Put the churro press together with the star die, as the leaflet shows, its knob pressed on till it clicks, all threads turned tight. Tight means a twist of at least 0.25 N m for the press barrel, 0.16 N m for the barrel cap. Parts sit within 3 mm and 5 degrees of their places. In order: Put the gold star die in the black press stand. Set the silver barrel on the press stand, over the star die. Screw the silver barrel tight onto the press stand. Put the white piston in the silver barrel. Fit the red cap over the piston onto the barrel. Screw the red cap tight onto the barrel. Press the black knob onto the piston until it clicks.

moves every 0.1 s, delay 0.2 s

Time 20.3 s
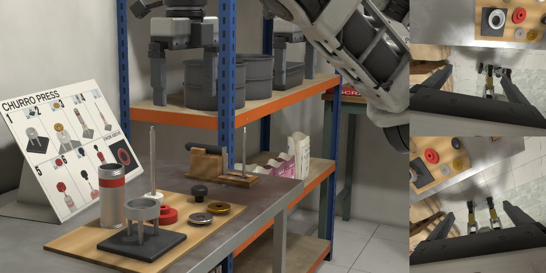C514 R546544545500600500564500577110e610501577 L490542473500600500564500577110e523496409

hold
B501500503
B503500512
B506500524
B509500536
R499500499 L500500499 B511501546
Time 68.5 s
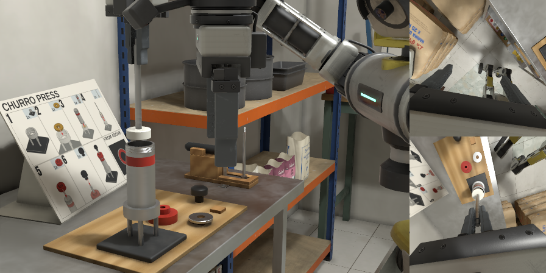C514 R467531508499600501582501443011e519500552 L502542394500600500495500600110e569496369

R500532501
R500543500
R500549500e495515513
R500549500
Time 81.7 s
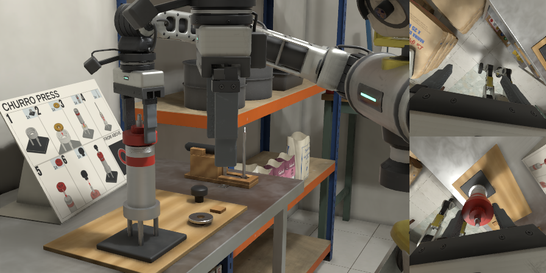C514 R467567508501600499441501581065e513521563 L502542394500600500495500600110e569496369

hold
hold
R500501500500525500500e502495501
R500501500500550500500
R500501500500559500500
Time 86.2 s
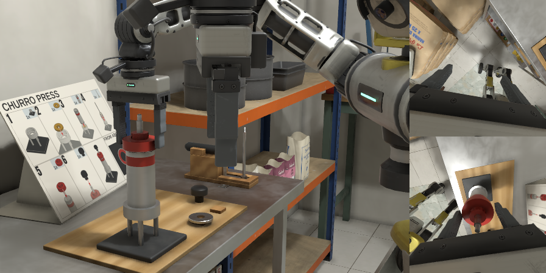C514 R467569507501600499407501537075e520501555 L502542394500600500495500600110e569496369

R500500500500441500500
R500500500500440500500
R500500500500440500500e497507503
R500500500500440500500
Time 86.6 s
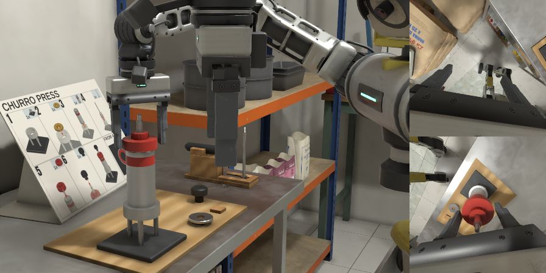C514 R467569508501600500412501453075e517506558 L502542394500600500495500600110e569496369

R500500500500440500500
R500500500500440500500
R500500500500440500500
R500500500500441500500
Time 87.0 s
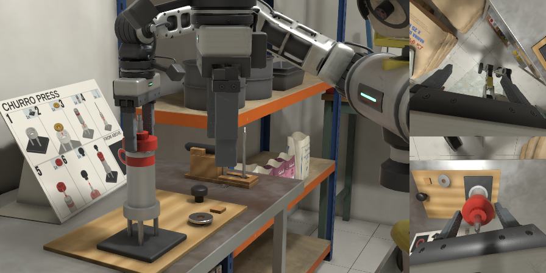C514 R467569508500600501482501402075e516510560 L502542394500600500495500600110e569496369

R500501500500441500500e499506504
R500501500500440500500
R500500500500440500500
R500500500500440500500
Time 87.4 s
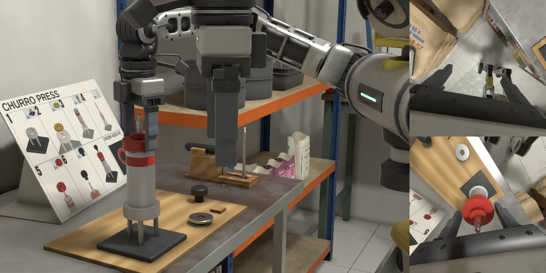C514 R467569508499600501566501425075e515513562 L502542394500600500495500600110e569496369

R500500500500440500500
R500500500500440500500e499505502
R500500500500441500500
R500500499500442500500
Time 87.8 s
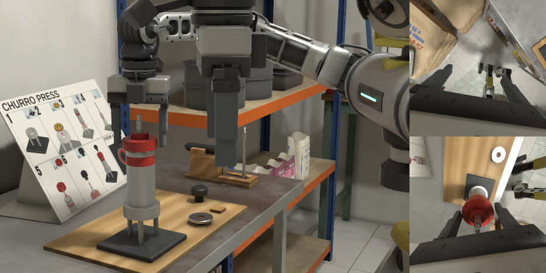C514 R467569508499600500599501516075e514517563 L502542394500600500495500600110e569496369

R500500499500460500500
R499500500500484500500
hold
hold
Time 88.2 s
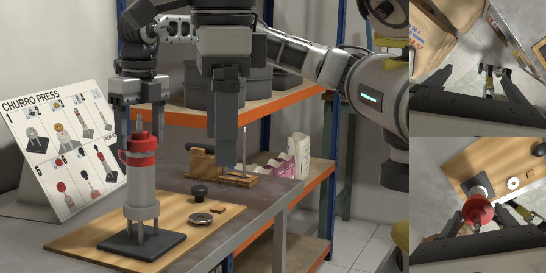C514 R467569508499600499568501574075e513519564 L502542394500600500495500600110e569496369

R501500500500500500460
R501500500500500500460
R500500500500501500460
R500500500500501500490
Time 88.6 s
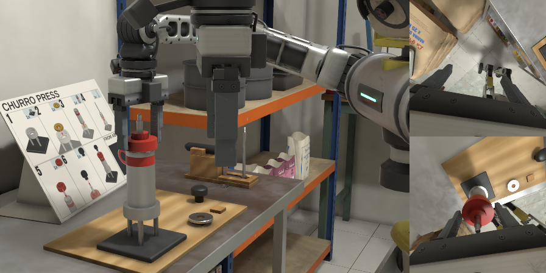C514 R467570508499600499565501576066e513520564 L502542394500600500495500600110e569496369

R500500500500502500490
R500500500500520500490
R500500501500544500500e502493499
R500500501500556500500
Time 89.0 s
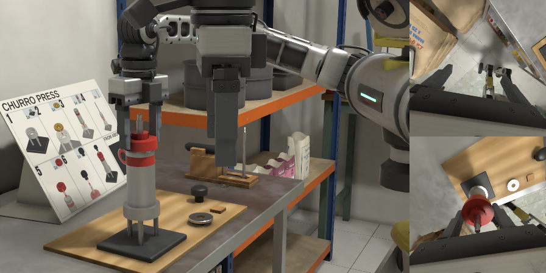C514 R467570508499600499567501575065e513520564 L502542394500600500495500600110e569496369

R500500501500559500500
R500500501500560500500
R500500501500560500500e502490496
R500500501500560500500
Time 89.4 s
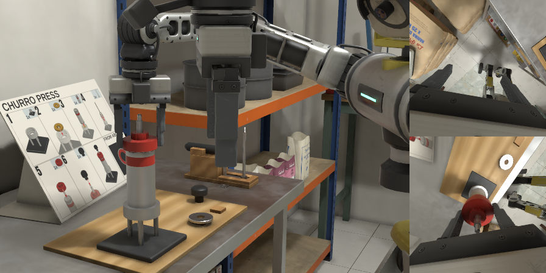C514 R467570508499600500600501509065e514517563 L502542394500600500495500600110e569496369

R500500501500560500500
R500500501500560500500
R500500501500560500500
R500500501500560500500e503490495
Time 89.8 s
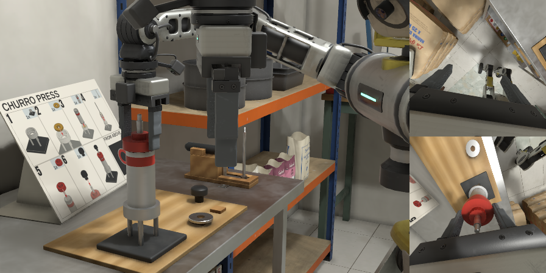C514 R467570508499600501569501428065e515513562 L502542394500600500495500600110e569496369

R500500501500560500500
R500500501500560500500
R500500501500560500500
R500500501500560500500
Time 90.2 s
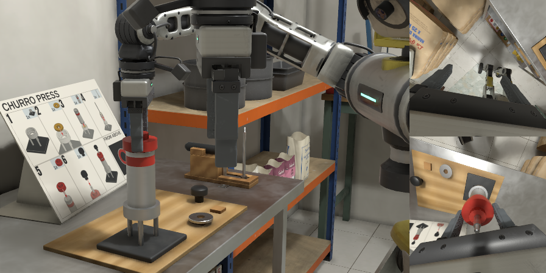C514 R467570508500600501486501401065e516510560 L502542394500600500495500600110e569496369

R500500501500560500500e505488495
R500500501500560500500
R500500500500560500500
R500500500500560500500
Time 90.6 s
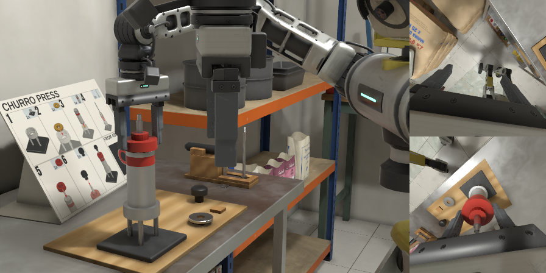C514 R467570508501600500414501449065e517506558 L502542394500600500495500600110e569496369

R500500500500558500500
R500499501500539500500
R500499501500516500500
hold
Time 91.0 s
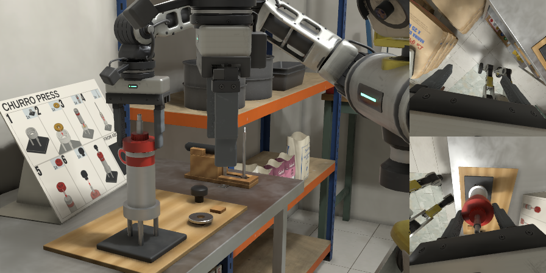C514 R467570508501600499406501535065e519502556 L502542394500600500495500600110e569496369

hold
R500499500500500500511
hold
hold
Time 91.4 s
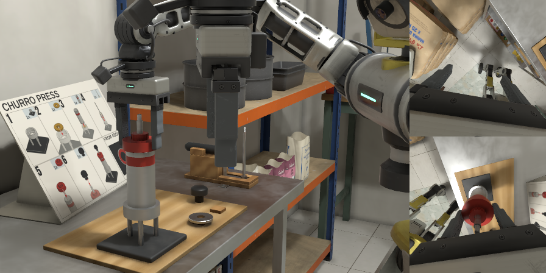C514 R467570508501600499412501548065e520501555 L502542394500600500495500600110e569496369

R500500500
R500500500500498500500
R500500500500479500500
R501501500500456500500
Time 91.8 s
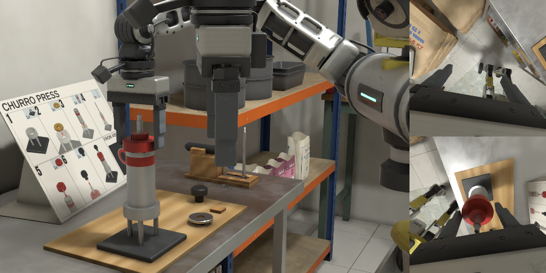C514 R467570508501600499412501548076e520501555 L502542394500600500495500600110e569496369

R500501500500443500500
R500500500500441500500e496508504
R500500501500440500500
R500500500500440500500
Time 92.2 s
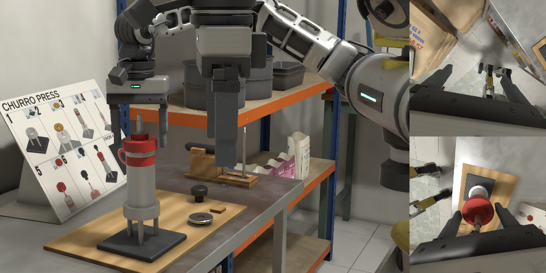C514 R467570508502600500400501495076e518504557 L502542394500600500495500600110e569496369

R500500500500440500500
R499500500500441500500
R500500500500441500500
R500500500500440500500e499506504
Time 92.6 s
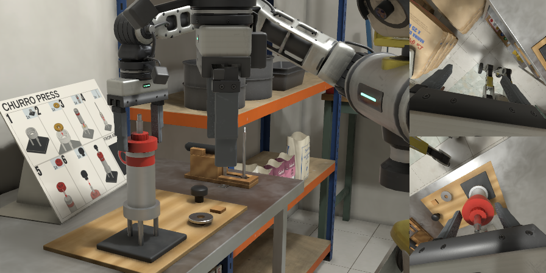C514 R467570508501600501441502419076e516508559 L502542394500600500495500600110e569496369

R500500500500440500500
R500500500500440500500
R500500500500440500500
R500500500499440500500
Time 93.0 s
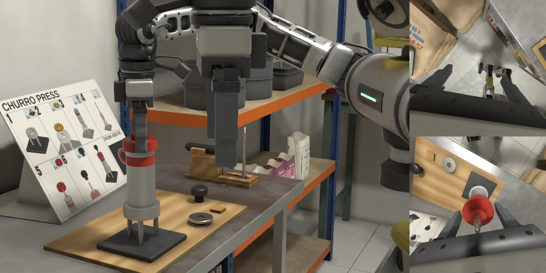C514 R467570508500600502527502404076e515512561 L502542394500600500495500600110e569496369

R500500500500440500500e499506504
R499500500500441500500
R500500499500441500500
R500501500500440500500
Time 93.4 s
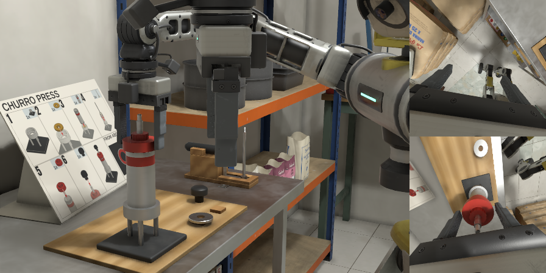C514 R467570508499600501592501461076e514515563 L502542394500600500495500600110e569496369

R500500500500440500500e499505502
R500500500500442500500
R500500500500460500500
R500500500500484500500
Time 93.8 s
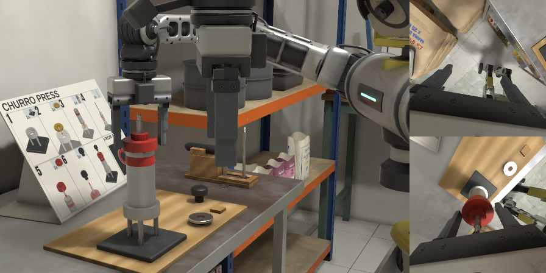C514 R467570508499600499582502557076e514519564 L502542394500600500495500600110e569496369

hold
R500500500
R500500500500500500460
R500500500500500500460
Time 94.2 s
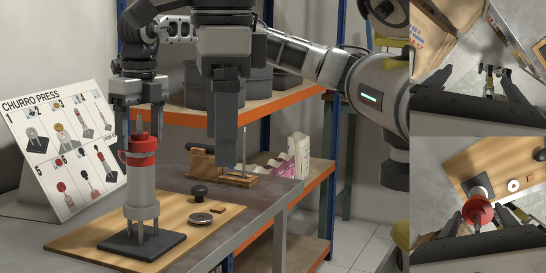C514 R467570508499600499566502575076e513519564 L502542394500600500495500600110e569496369

R500500500500500500490
R500500500500500500490
R500500500500502500490
R500500500500520500500
R500500500500544500500
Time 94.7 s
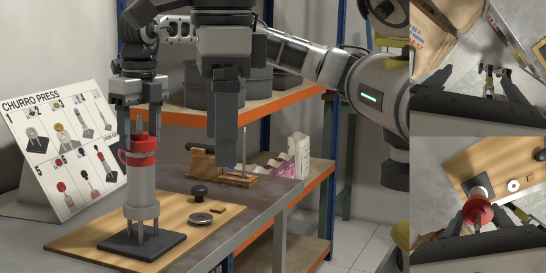C514 R467570508499600499566502575065e513519564 L502542394500600500495500600110e569496369

R500500500500557500500e502491497
R500500500500559500500
R500500500500560500500
R500500500500560500500
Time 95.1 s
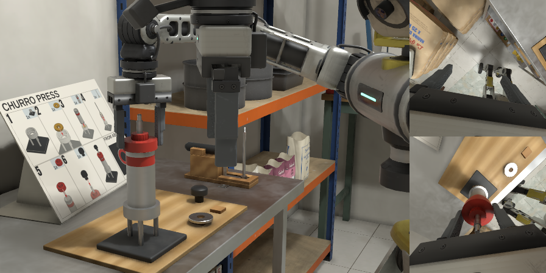C514 R467570508498600500595502530065e514518563 L502542394500600500495500600110e569496369

R500500500500560500500
R500500500500560500500e502491496
R500500501500560500500
R500500501500560500500
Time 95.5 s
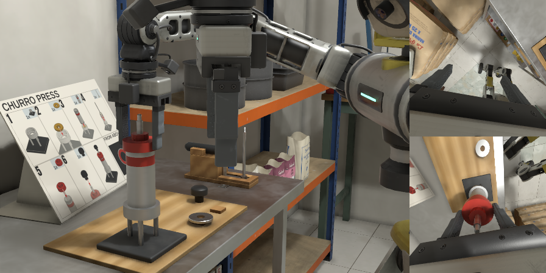C514 R467570508499600501583502445065e514515562 L502542394500600500495500600110e569496369

R500500501500560500500
R500500501500560500500e504490496
R500500501500560500500
R500500501500560500500
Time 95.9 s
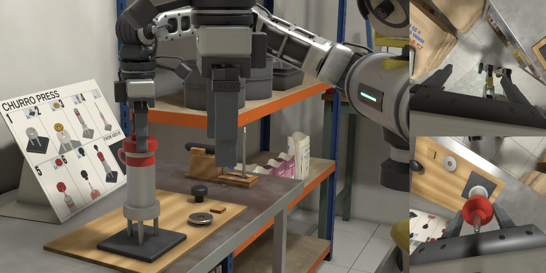C514 R467570508500600502508502400065e515511561 L502542394500600500495500600110e569496369

R500500501500560500500
R500500501500559500500
R500500501500559500500e505488495
R500500501500560500500
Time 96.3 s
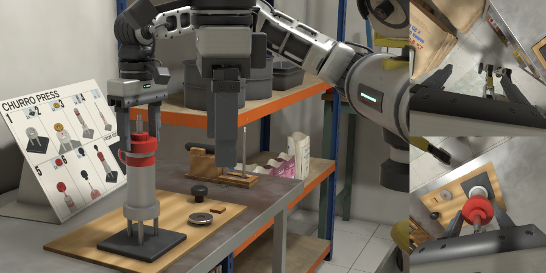C514 R467570508501600501427502431065e517508559 L502542394500600500495500600110e569496369

R500500501500560500500
R500500501500558500500
R500500501501540500500
R500500501501517500500
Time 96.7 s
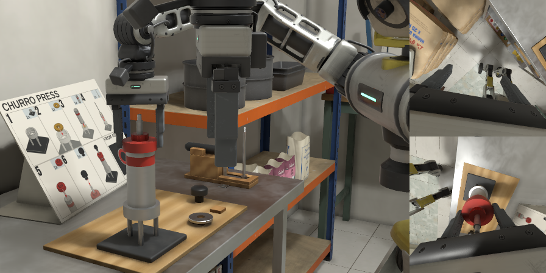C514 R467570508502600499401502514065e519503556 L502542394500600500495500600110e569496369

hold
hold
R500500501500499500510
hold
